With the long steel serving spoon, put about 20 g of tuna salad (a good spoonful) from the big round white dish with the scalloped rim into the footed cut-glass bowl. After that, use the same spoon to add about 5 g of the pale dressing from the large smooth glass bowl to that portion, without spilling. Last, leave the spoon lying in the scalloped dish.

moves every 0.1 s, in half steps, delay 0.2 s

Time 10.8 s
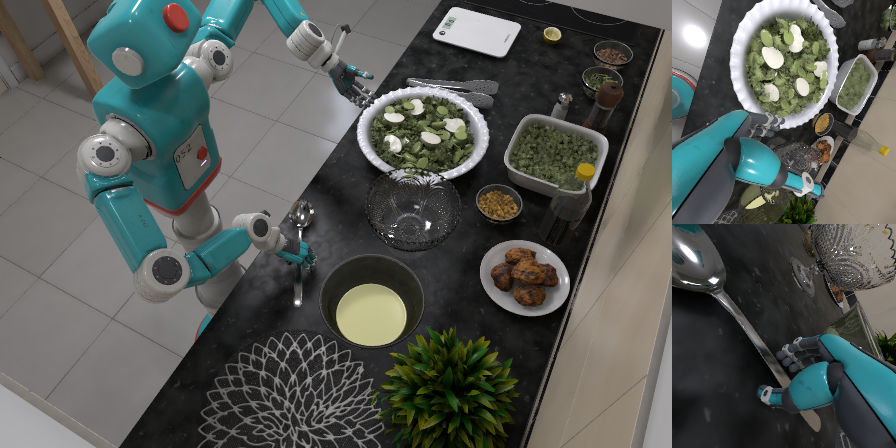C554 R469753406500600500600500498031t510510582i514551583m503552583r492552580l481553573e415701369 L510692474584507446492403476064t510508581i514431582m503430583r492430580l481431568e446658525

Ri500482497m500482496
Rt502515499i500482496m500482495
Rt502516497i499486495m501487494
Rt501515496m501491495
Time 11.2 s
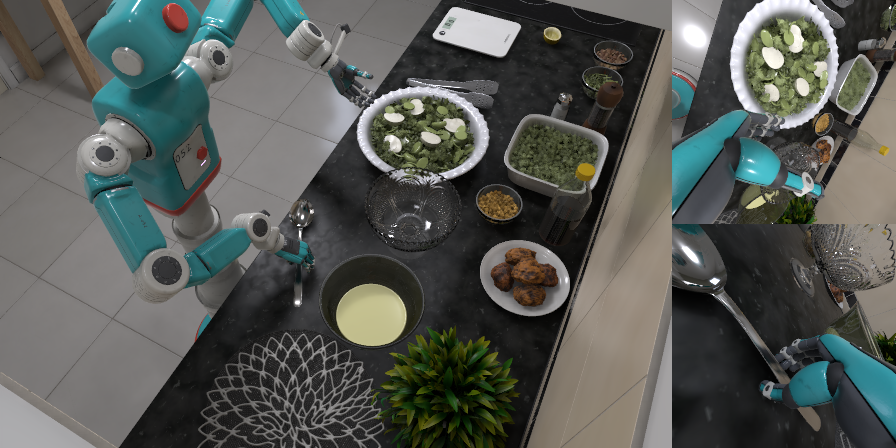C554 R469753406500600500600500498015t511517583i514542582m502542582r492553580l481554573e415701369 L510692474584507446492403476064t510508581i514431582m503430583r492430580l481431568e446658525

Rt500508497i500494497m500496498
Rt500499500i500491496m500499500
Rt500496500i500493496
Rt500497500i499495497
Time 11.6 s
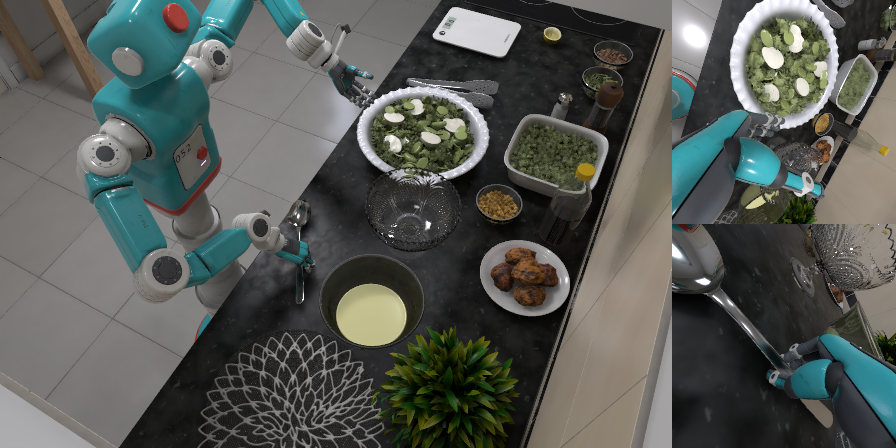C554 R469753406500600500600500498000t511527582i514532579m503529576r492553580l481554573e415701369 L510692474584507446492403476064t510508581i514431582m503430583r492430580l481431568e446658525

Rt500499500
hold
Ri501499500
Ri500501500
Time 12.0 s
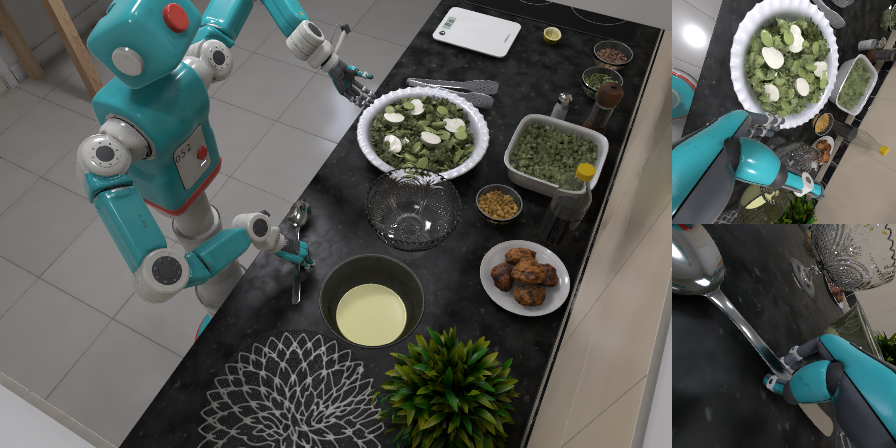C554 R469753406500600500600500498000t511521582i513528577m503529577r492553580l481554573e415701369 L510692474584507446492403476064t510508581i514431582m503430583r492430580l481431568e446658525

R496498501498500502500i500501500
R496496501495500503500
R496490501490500509500
R497484497483502514500
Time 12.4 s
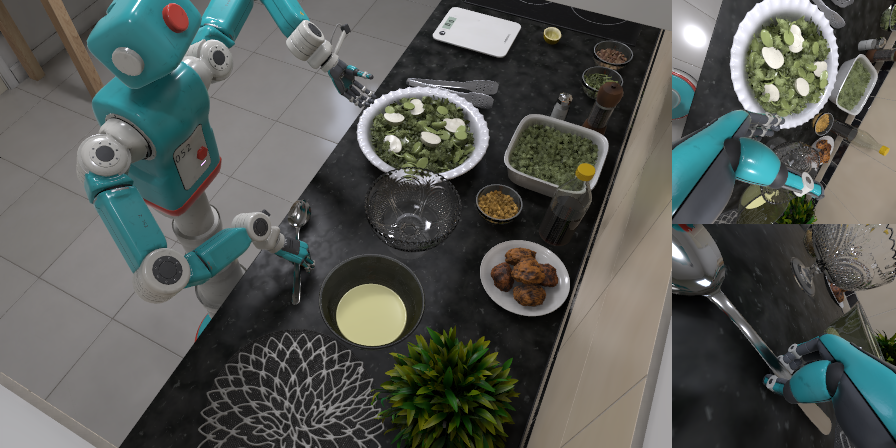C554 R469752406499600499600501497000t511521582i513529578m503529577r492553580l481554573e415701369 L510692474584507446492403476064t510508581i514431582m503430583r492430580l481431568e446658525

R497480486476502520500
R495478470475504524500
R491478451478508528500
R488478431481512527500
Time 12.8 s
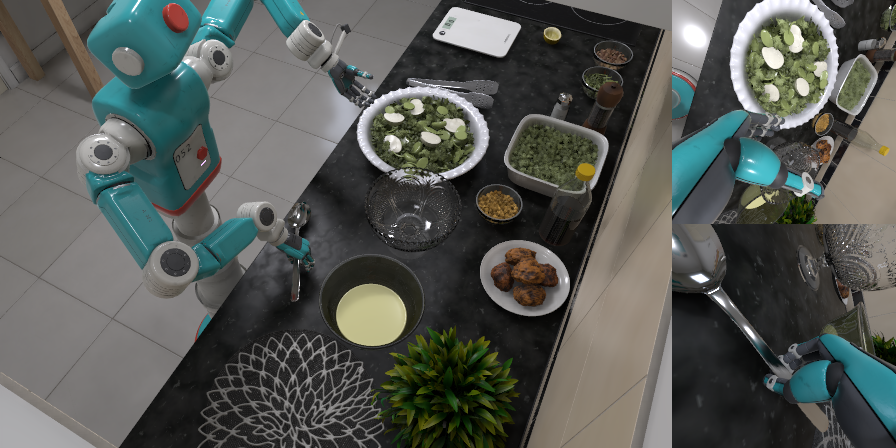C554 R468749404488598485599512496000t511521582i513529578m503529577r492553580l481554573e419699371 L510692474584507446492403476064t510508581i514431582m503430583r492430580l481431568e446658525

R487482417485518526500m500501499
R488486410491526525500
R487490409495530522500
R487492409497532521500m500499500
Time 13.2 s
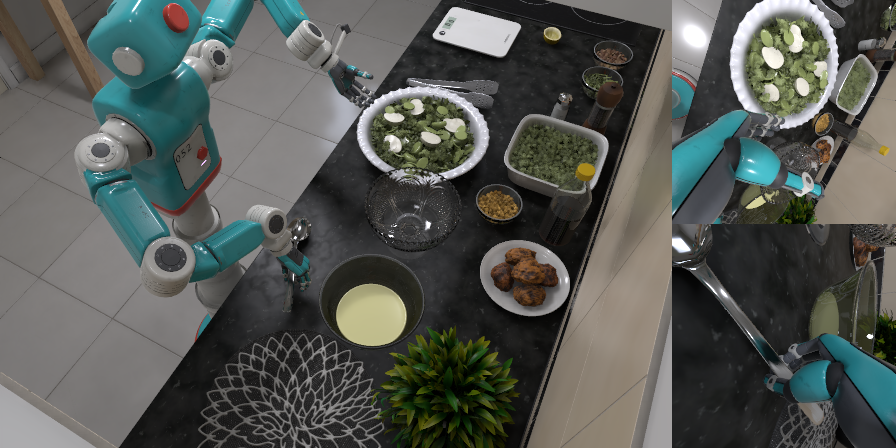C554 R466745389467592476594529483000t511521582i513529578m503530576r492553580l481554573e420693368 L510692474584507446492403476064t510508581i514431582m503430583r492430580l481431568e446658525

R483492418496532519500
R479492435497534515500
R474494459496536511500
R469494482497538507500
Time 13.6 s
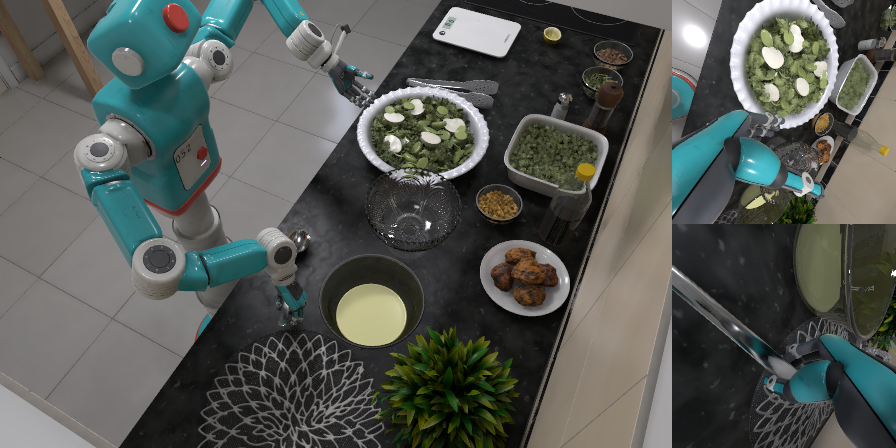C554 R463744372449585484582542462000t511521582i513529578m503530576r492553580l481554573e418689366 L510692474584507446492403476064t510508581i514431582m503430583r492430580l481431568e446658525

R465496500497538503500
R461496509496538501500
R462496513496538501500
R464496514498540502500
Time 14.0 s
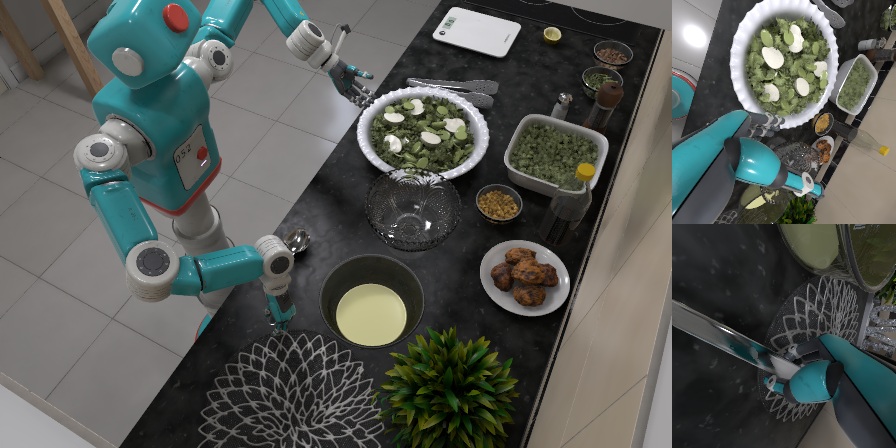C554 R457743369443582497567544440000t511522582i513529578m503529576r492553580l481554573e416689364 L510692474584507446492403476064t510508581i514431582m503430583r492430580l481431568e446658525

R465498516500540502500
R466498520500540500500
R468498524500538500500
R471498525500538500500
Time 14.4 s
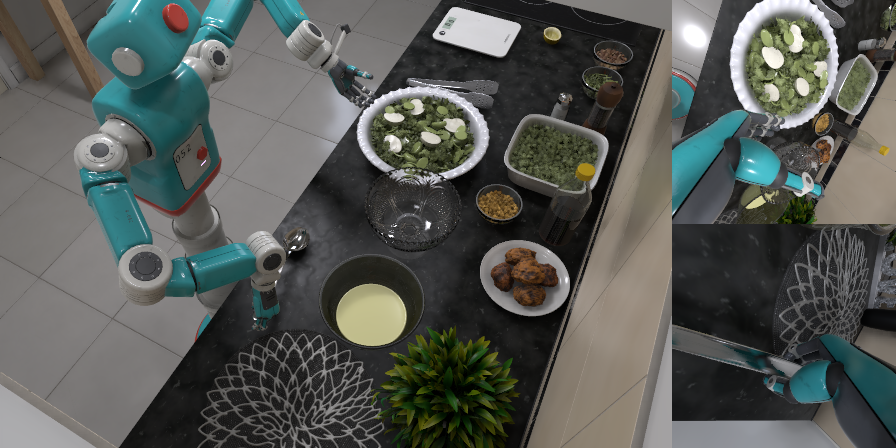C554 R450742373444582513547544423000t511522582i513529578m503529576r492553580l481554573e413689363 L510692474584507446492403476064t510508581i514431582m503430583r492430580l481431568e446658525

R471500525500538500500
R471500527500540500500
R476500528500540500500
R478498530500540500500
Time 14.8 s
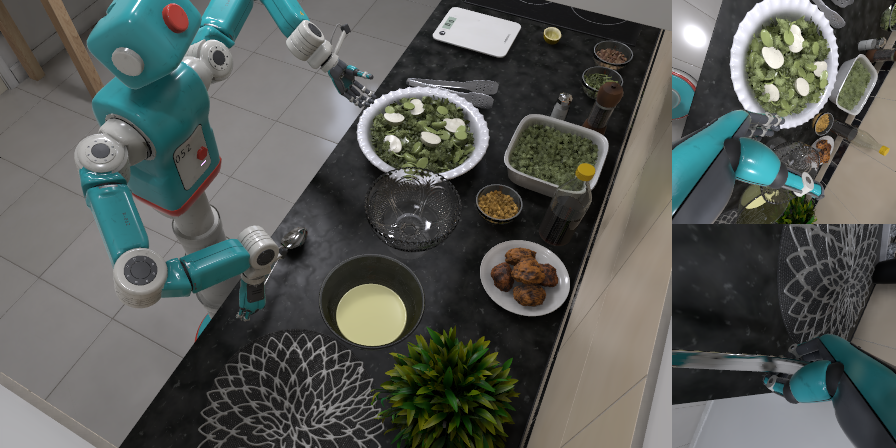C554 R444742378450582527524544413000t511522582i513529578m503529576r492553580l481554573e411691363 L510692474584507446492403476064t510508581i514431582m503430583r492430580l481431568e446658525

R481498533500538500500m500500501e502502502
R483498535500538500500e504500501
R485498534500540500500m499500501e505504503
R485500534500540500500m499500500
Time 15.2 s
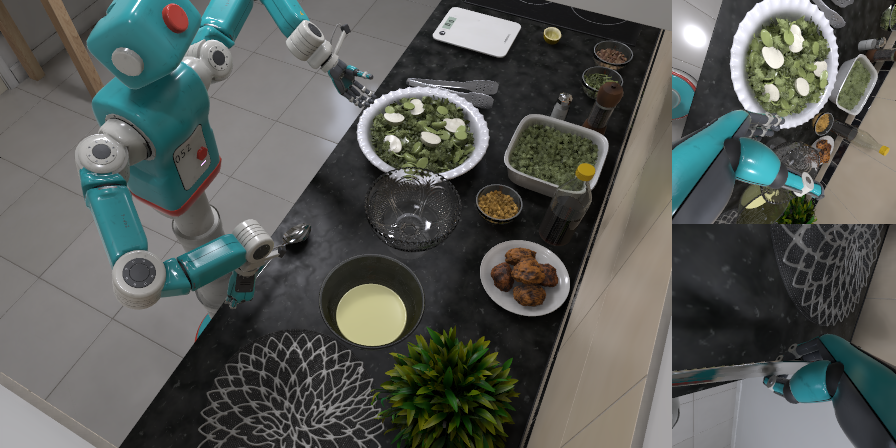C554 R441742385459582540499543410000t510521582i513529578m503530577r492553580l481554573e410692363 L510692474584507446492403476064t510508581i514431582m503430583r492430580l481431568e446658525

R488500527500530500500m500499498
R493500514500516500500t501501499
Rm501499497
Rt501502499
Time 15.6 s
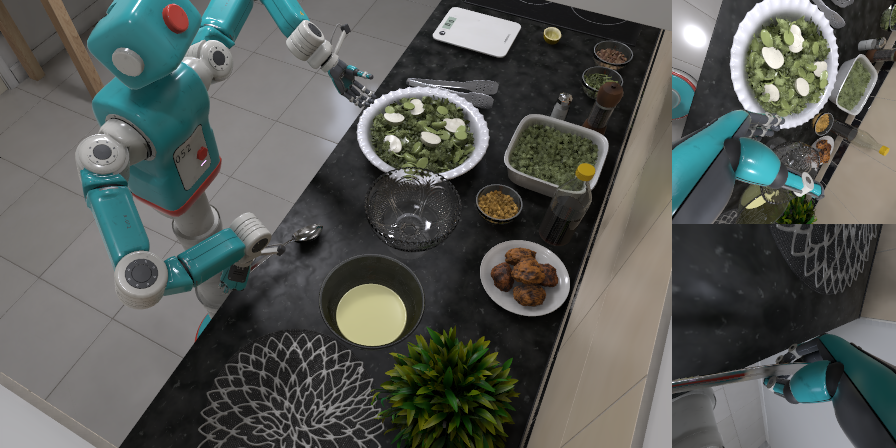C554 R439742392470582549477543413000t510521582i513529577m503529576r492553580l481554573e410693363 L510692474584507446492403476064t510508581i514431582m503430583r492430580l481431568e446658525

R498498498m501500500
Rt501501500m500500501
R498498502500502500500t501500501m500500502
R497498515502514500500e509494502
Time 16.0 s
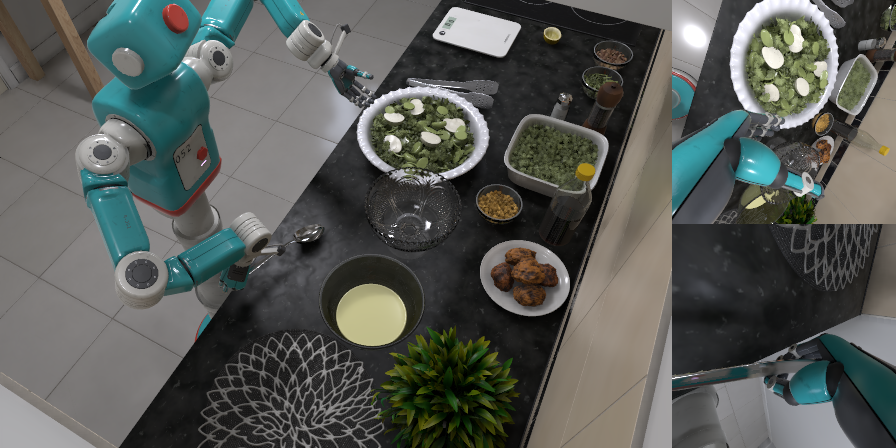C554 R439742392470582549476543413000t510522581i513529577m504529575r492553580l481554573e410694363 L510692474584507446492403476064t510508581i514431582m503430583r492430580l481431568e446658525

R498498527502528500500e511494504
R498498535500538500500m499500500e512500506
R498498537500540500500t500501499
R500500537500540500500
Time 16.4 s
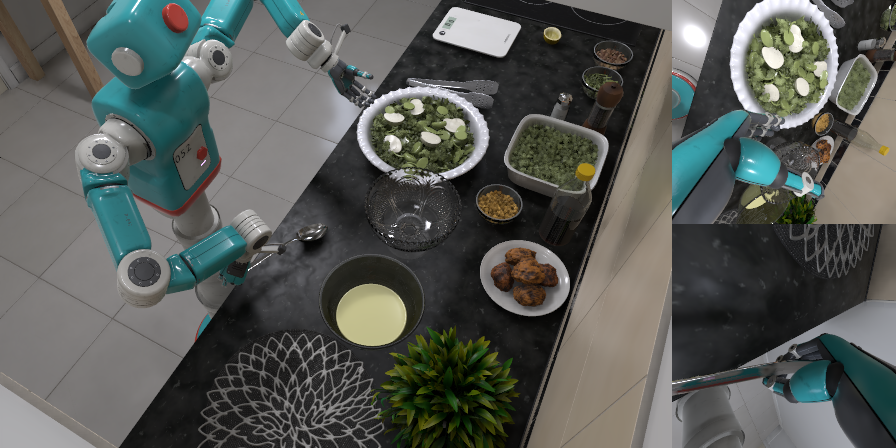C554 R439742396477582553465544417000t511521583i513529577m504529577r492553580l481554573e411693363 L510692474584507446492403476064t510508581i514431582m503430583r492430580l481431568e446658525

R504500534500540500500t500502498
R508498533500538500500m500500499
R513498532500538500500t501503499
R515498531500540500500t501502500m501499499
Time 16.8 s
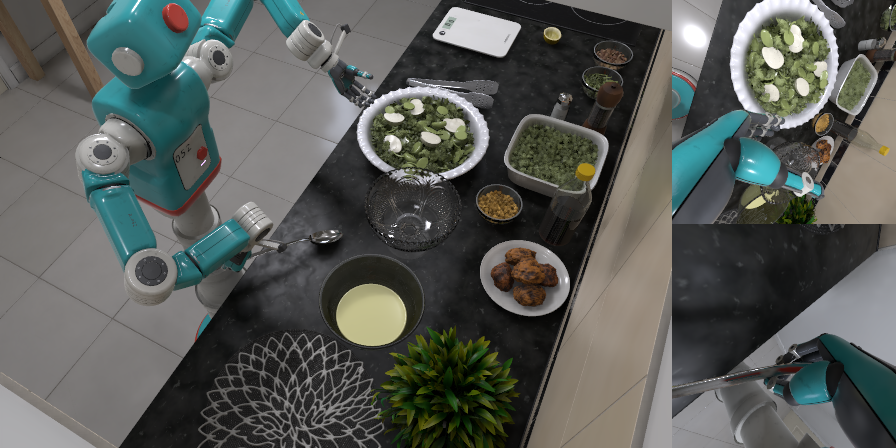C554 R441742403493582557443544431000t510522581i513529577m503529577r492553580l481554573e413695365 L510692474584507446492403476064t510508581i514431582m503430583r492430580l481431568e446658525

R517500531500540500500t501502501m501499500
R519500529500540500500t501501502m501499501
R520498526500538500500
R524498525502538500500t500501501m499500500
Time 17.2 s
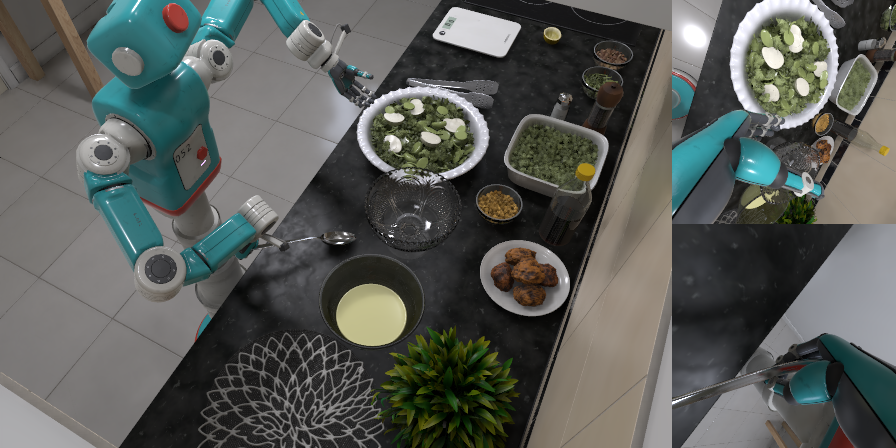C554 R445742410509582557425543449000t510522582i513529577m504529576r492553580l481554573e416697368 L510692474584507446492403476064t510508581i514431582m503430583r492430580l481431568e446658525

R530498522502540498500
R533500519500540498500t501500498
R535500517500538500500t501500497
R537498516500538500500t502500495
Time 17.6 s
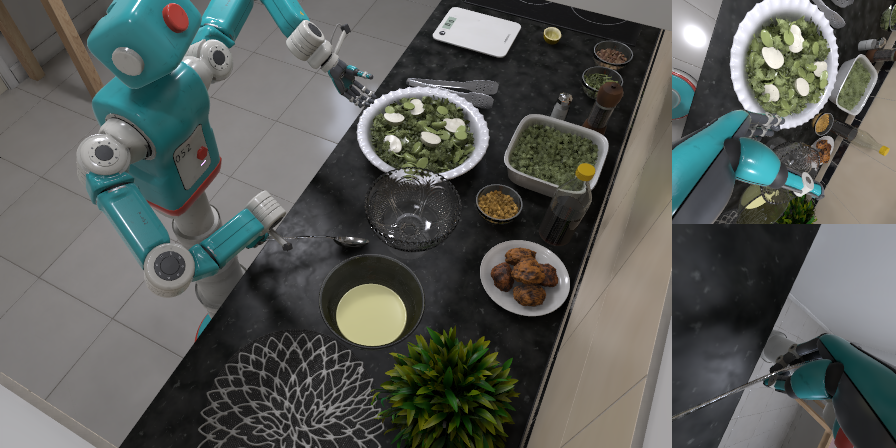C554 R452742415525582552415544473000t509522583i513529577m503529577r492553580l481554573e419699371 L510692474584507446492403476064t510508581i514431582m503430583r492430580l481431568e446658525

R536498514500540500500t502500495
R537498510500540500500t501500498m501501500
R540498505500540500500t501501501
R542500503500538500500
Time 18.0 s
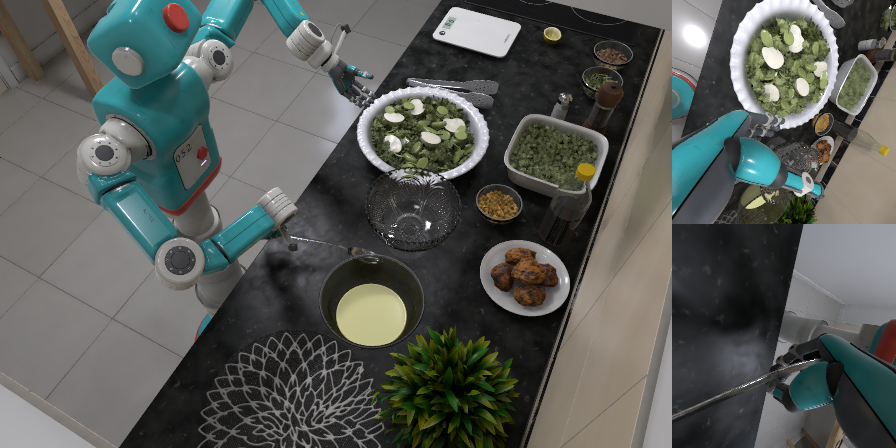C554 R460742418538582543410543497000t510521578i513529577m503529577r492553580l481554573e422700374 L510692474584507446492403476064t510508581i514431582m503430583r492430580l481431568e446658525

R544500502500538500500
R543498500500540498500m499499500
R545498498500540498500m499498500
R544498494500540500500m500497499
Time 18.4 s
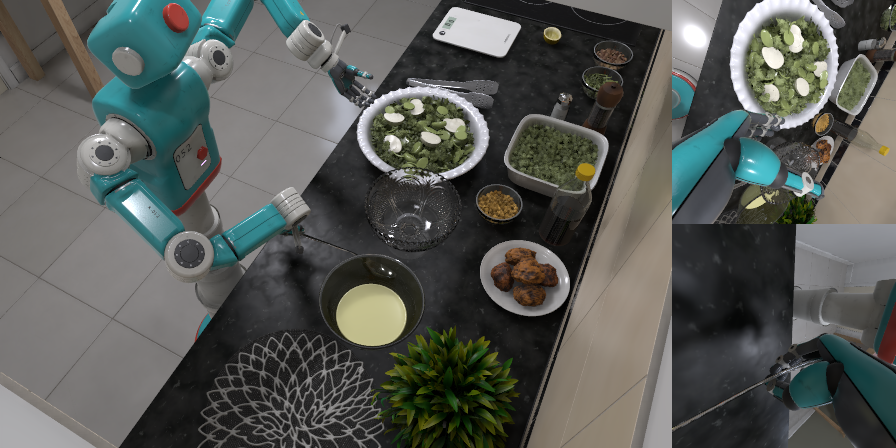C554 R470742419548582531413543522000t510521580i513529577m504530577r492553580l481554573e426700378 L510692474584507446492403476064t510508581i514431582m503430583r492430580l481431568e446658525

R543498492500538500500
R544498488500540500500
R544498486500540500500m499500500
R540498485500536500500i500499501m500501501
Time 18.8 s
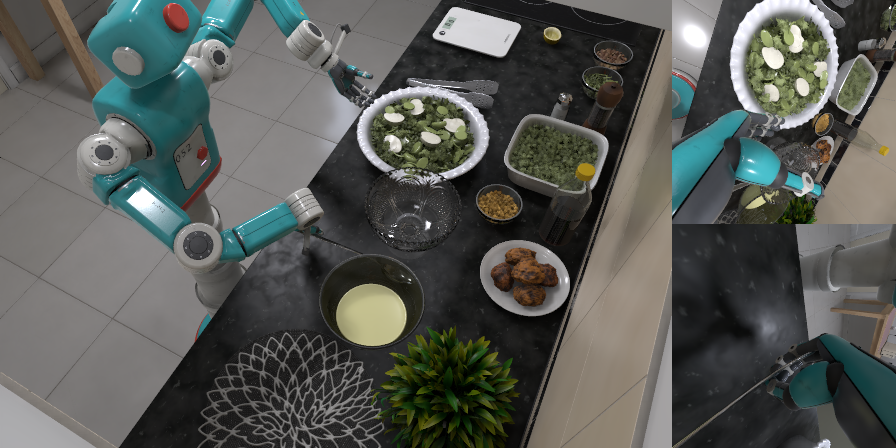C554 R480742417555582516422543546000t510521580i513529577m503528576r492553580l481554573e430700382 L510692474584507446492403476064t510508581i514431582m503430583r492430580l481431568e446658525

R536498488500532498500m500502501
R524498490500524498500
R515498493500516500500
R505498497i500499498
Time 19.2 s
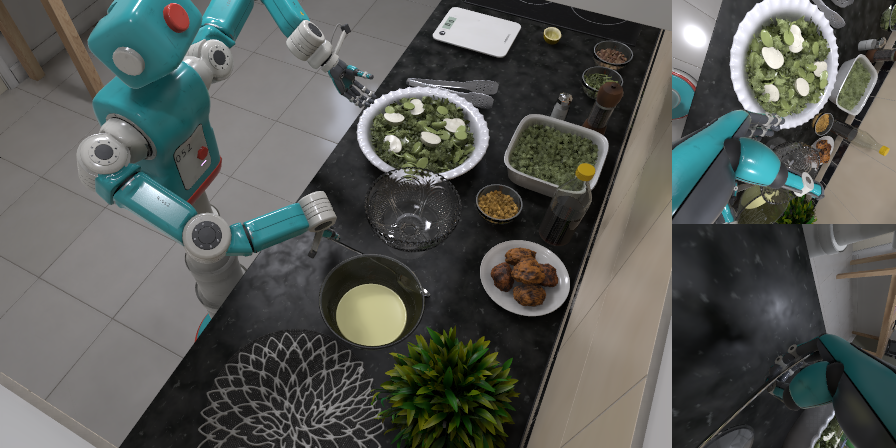C554 R489742414558582502436544564000t509521580i514529579m503529577r492553580l481554573e433698386 L510692474584507446492403476064t510508581i514431582m503430583r492430580l481431568e446658525

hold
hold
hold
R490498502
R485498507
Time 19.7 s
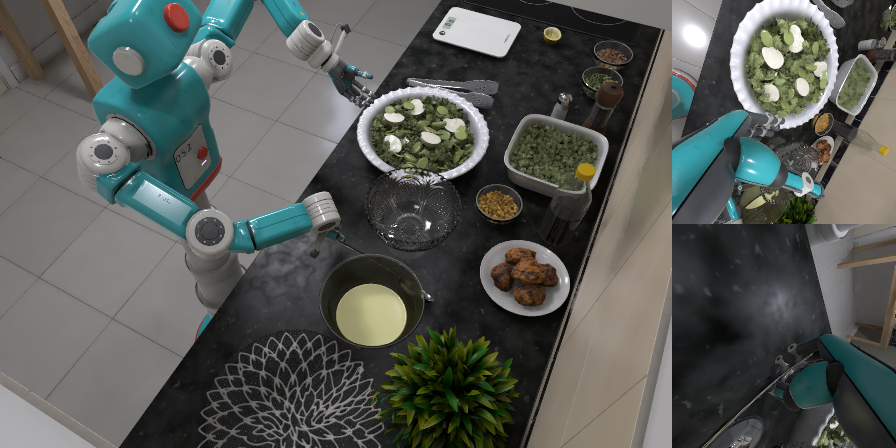C554 R491742414557582499439543566000t509521580i514528577m503529577r492553580l481554573e434698388 L510692474584507446492403476064t510508581i514431582m503430583r492430580l481431568e446658525

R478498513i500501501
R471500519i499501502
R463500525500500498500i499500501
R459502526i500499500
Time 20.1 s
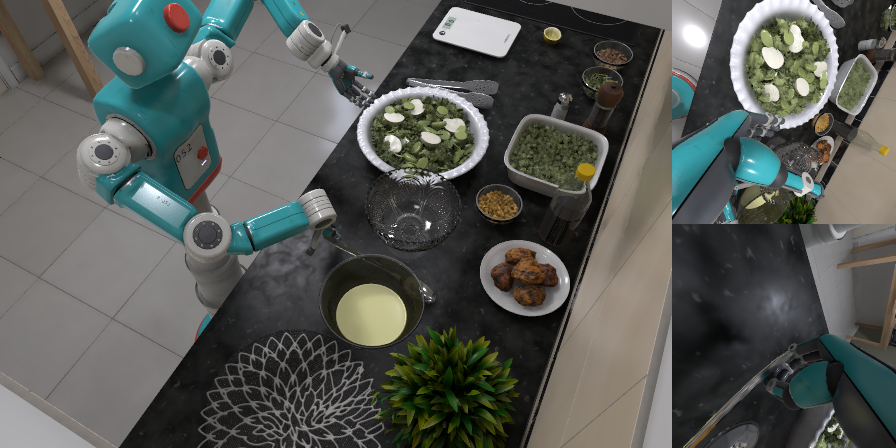C554 R488742416557582499439543566000t510521580i514529578m503529577r492553580l481554573e433698386 L510692474584507446492403476064t510508581i514431582m503430583r492430580l481431568e446658525

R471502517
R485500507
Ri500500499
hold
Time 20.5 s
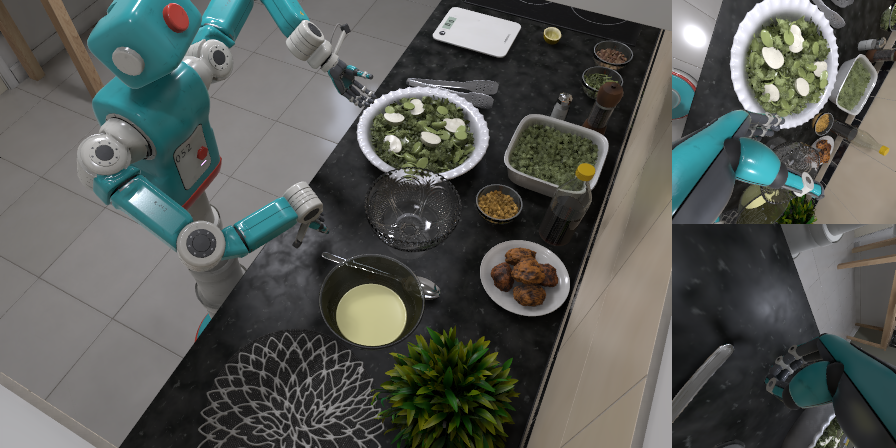C554 R482742420558581499440544566000t511521580i513529579m503529577r492553580l481554573e430701383 L510692474584507446492403476064t510508581i514431582m503430583r492430580l481431568e446658525

Rt500499501i500505502m500505502r500495500l500494500
R494496499498496502500t499489502i501522505m500518506r500498500l500498500
R491494498497488505500m500518505
R489490496496474511500m500515503
R485486495494462518500t500497500i500505500
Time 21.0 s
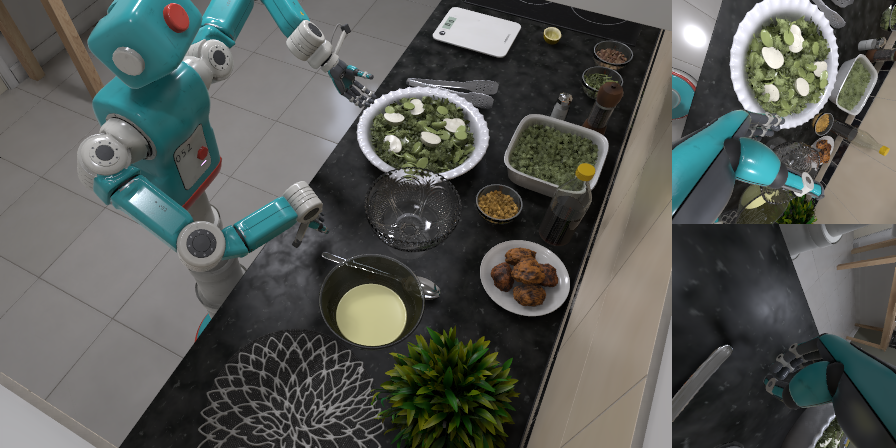C554 R482742420557582499439544566008t510518581i514537581m503536580r492551580l481551573e430700383 L510692474584507446492403476064t510508581i514431582m503430583r492430580l481431568e446658525

R481482496493452524500
R478480495492444527500
R476478495490440527500
R476480495487440525500
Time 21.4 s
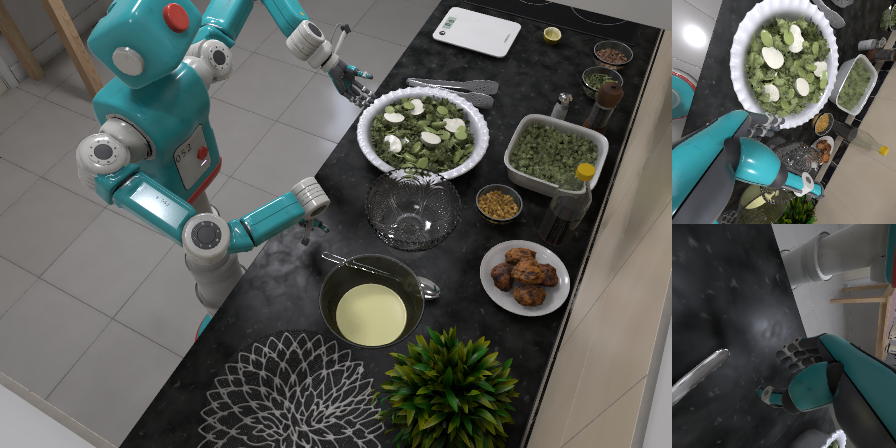C554 R479740420546588509420538546030t510511582i514551583m503551583r492551580l481552573e434697386 L510692474584507446492403476064t510508581i514431582m503430583r492430580l481431568e446658525

R480484494486440522500
R484486493487438515500e523472536
R487490495486438509500
R488492494485436506500
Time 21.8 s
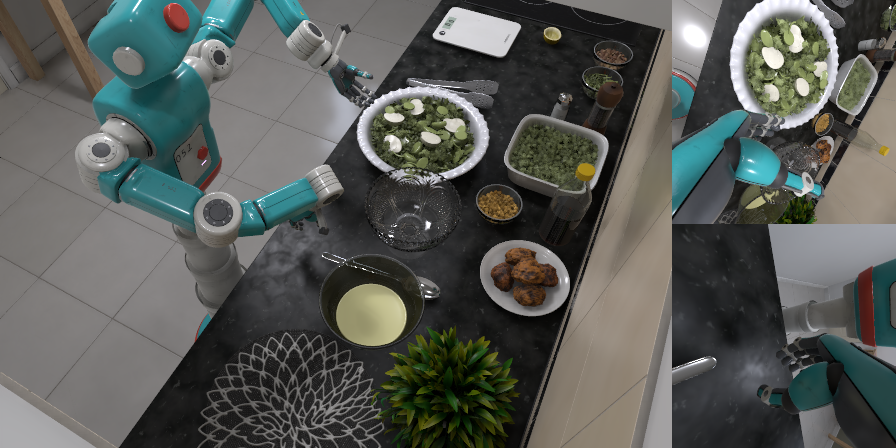C554 R475737419524596516403523504031t510511582i514551583m503551583r492551580l481552573e439692393 L510692474584507446492403476064t510508581i514431582m503430583r492430580l481431568e446658525

R488494494484436504500
R488494494486436503500
R488494494486436503500
R488494494486434503500
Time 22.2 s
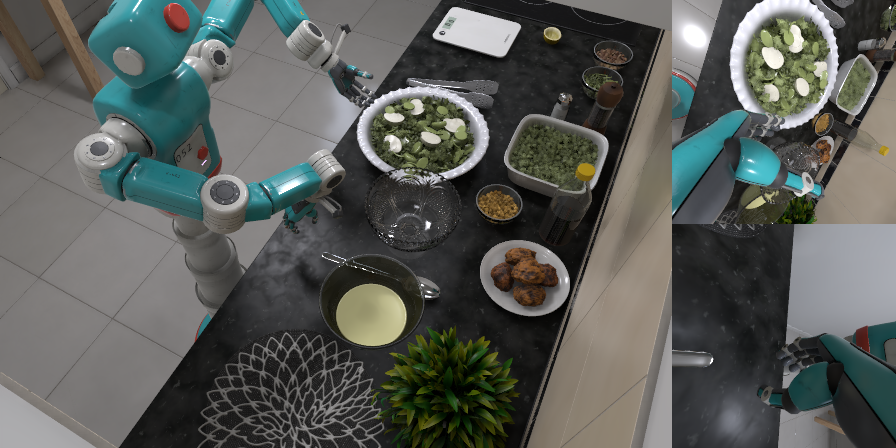C554 R473735418511598514411516458031t510511582i514551583m503551583r492551580l481552573e442688397 L510692474584507446492403476064t510508581i514431582m503430583r492430580l481431568e446658525

R488494494484434504500
R488494494486436503500
R490494494488436503500e499500494
R492496494490436502500e493510485
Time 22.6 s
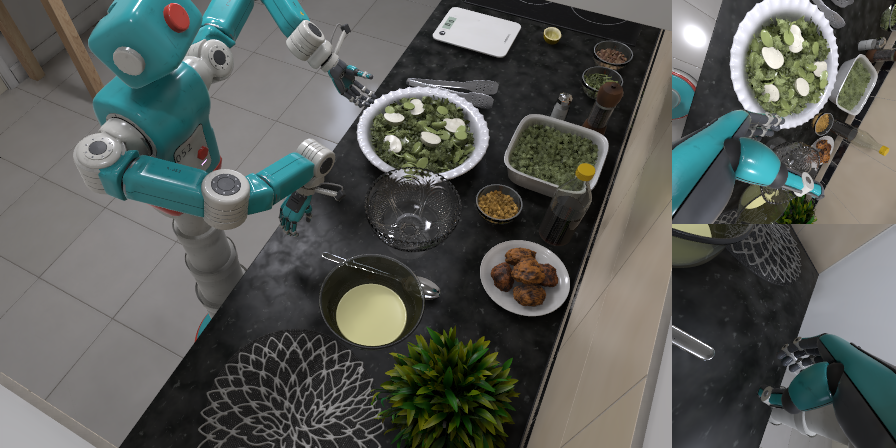C554 R471734417503600507440507421031t510511582i514551583m503551583r492551580l481552573e442686398 L510692474584507446492403476064t510508581i514431582m503430583r492430580l481431568e446658525

R495498495494434501500e492512483
R499500494498434500500e491510477
R501500494500434498500
R503502495500434498500
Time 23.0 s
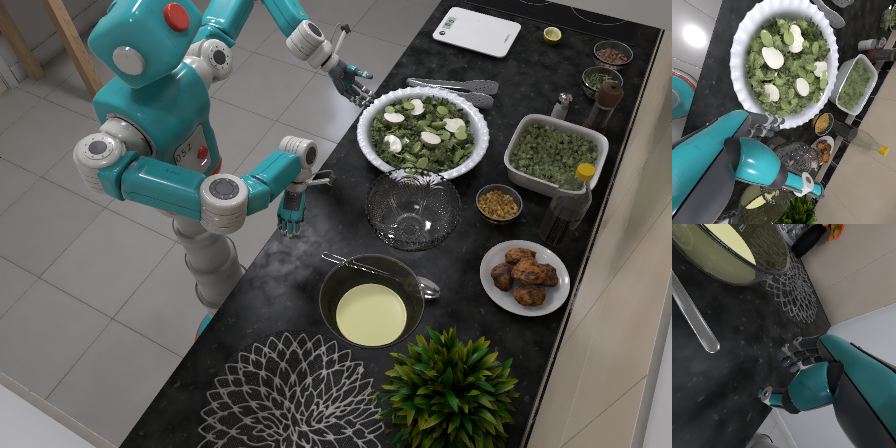C554 R470734416500600501482501402031t510511582i514551583m503551583r492551580l481552573e441686395 L510692474584507446492403476064t510508581i514431582m503430583r492430580l481431568e446658525

R503500495500434500500
R503500493500434500500
R503500493500434500500
R501502494500434500500
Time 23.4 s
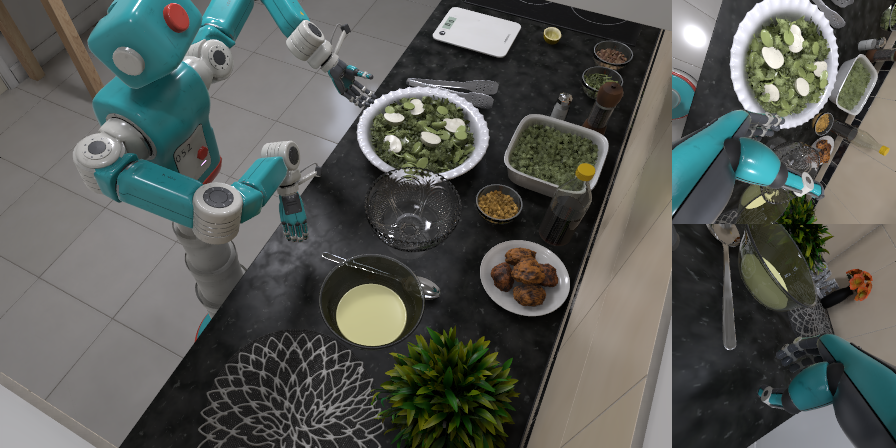C554 R471734415500600500530500405031t510511582i514551583m503551583r492551580l481552573e440685389 L510692474584507446492403476064t510508581i514431582m503430583r492430580l481431568e446658525

R501502494500434500500
R503500493500434500500
R505502493500434500500
R506506492500434500500
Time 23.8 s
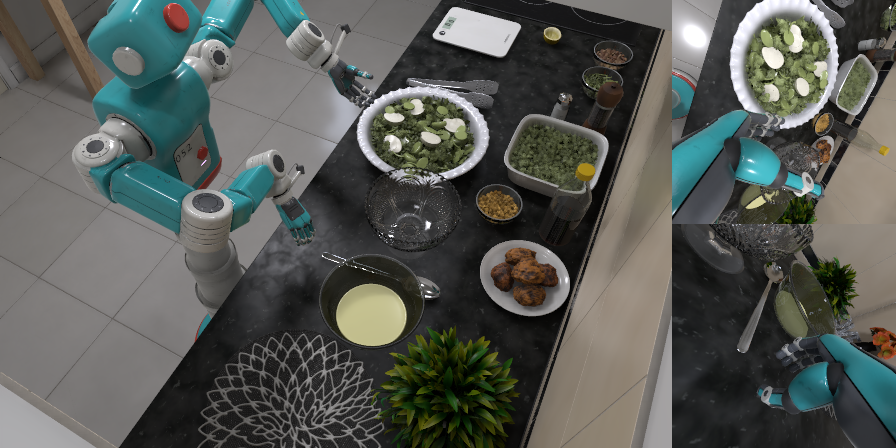C554 R472734413500600500570500429031t510511582i514551583m503551583r492551580l481552573e437680382 L510692474584507446492403476064t510508581i514431582m503430583r492430580l481431568e446658525

R510512491502434500500
R514518489500434500500
R517524486498434500500
R519526485494434501500
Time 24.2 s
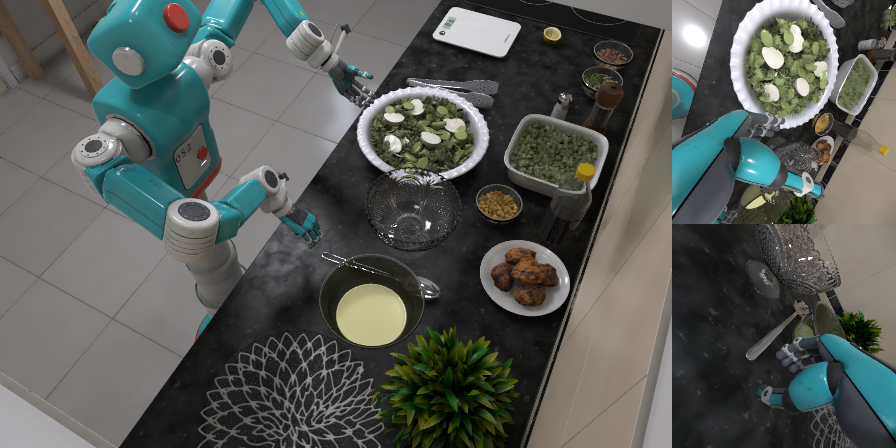C554 R475736412500600500595500470031t510511582i514551583m503551583r492551580l481552573e432678376 L510692474584507446492403476064t510508581i514431582m503430583r492430580l481431568e446658525

R520526487489436505500
R520524489483438506500e514500515
R519520492481442506500e514504517
R515516493479446507500e517508521
